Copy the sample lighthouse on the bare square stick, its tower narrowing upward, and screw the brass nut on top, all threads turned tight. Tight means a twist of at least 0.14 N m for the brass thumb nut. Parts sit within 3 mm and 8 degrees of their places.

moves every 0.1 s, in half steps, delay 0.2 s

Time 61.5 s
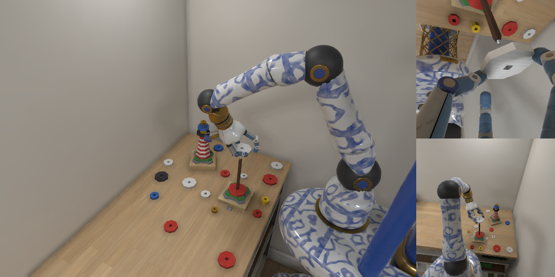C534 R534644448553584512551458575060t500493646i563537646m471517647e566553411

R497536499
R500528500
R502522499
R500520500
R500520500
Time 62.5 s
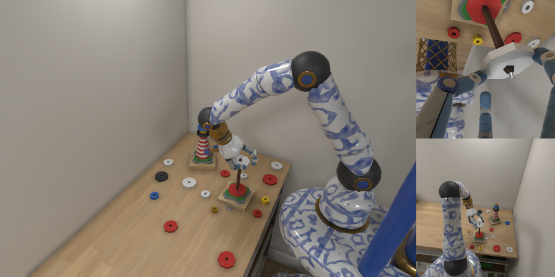C534 R534662447552584514550457575060t500493646i563537646m471517647e558558413

R500610500
R500604500
R500582500
R500556500e478530514
R500530500
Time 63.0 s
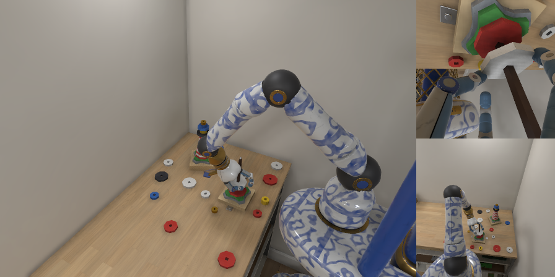C534 R534689447553584513550456575060t500493646i563537646m471517647e544572416

hold
hold
hold
hold
Rt500498500i500500502
Rt500497501i497498503
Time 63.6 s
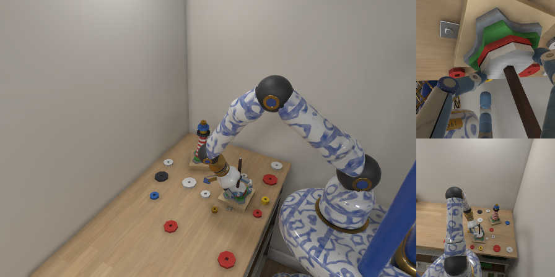C534 R534693447552584513551457575060t500493646i563538646m471517647e543574417

Rt500496500i496497503
Ri497498503
Rt500499500i499499502
Rt500503500i503500500
R502500499t500504500i509504497
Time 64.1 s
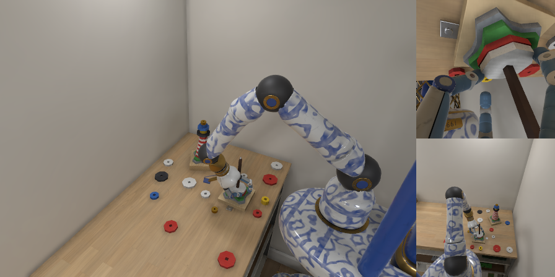C534 R534693448552584514551457575063t500489647i564539649m471517647e543574417

Rt500504500i513506494
Rt500504499i508505496
Ri501501499
Ri497499501
Rt500501498i496498501
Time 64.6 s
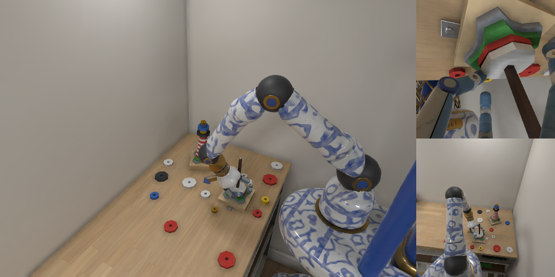C534 R534693447552584513551457575068t500493647i574543645m471517647e543574417

R498498501t500499499
R490486494t500498499
R481470485t500497500
R477454482t500498501
R477440485t500500501i501500500
R489426497
